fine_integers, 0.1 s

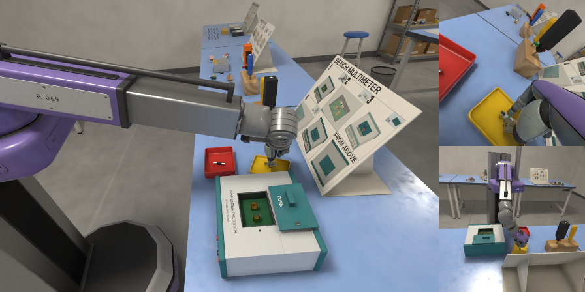R 730 -99 33, -2 -5 -100, 43 90 -5, 0, tips 16 41 121, 16 61 122, 7 34 77, -8 29 70, -17 31 63. Camera 485 -587 517, 13 78 -61, 97 -22 -7
73001,-9932,3309,-6852,-30513,790,0,1568,4078,12109,1597,6062,12195,667,3381,7737,-775,2942,7012,-1699,3050,6259

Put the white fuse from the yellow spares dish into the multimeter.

71804,-11592,3510,-8052,-30241,675,17,1568,4588,12004,1594,5679,12099,666,3364,7714,-787,2939,6836,-1627,3067,6329
